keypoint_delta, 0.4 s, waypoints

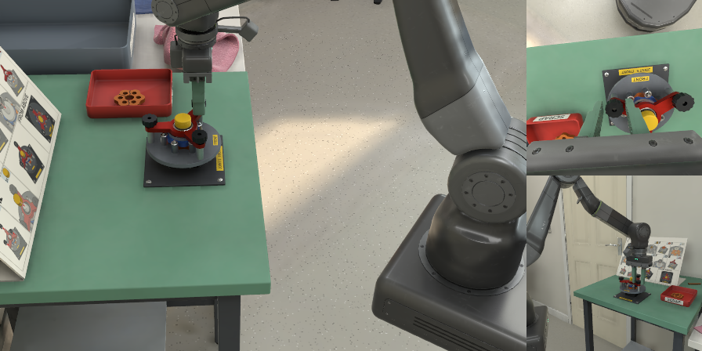R -91 770 1117, 0 100 0, 6 0 -100, 33. Base. Camera 1705, 2 64 77, 100 -3 0

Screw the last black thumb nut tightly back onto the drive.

R500488501500499504500499495
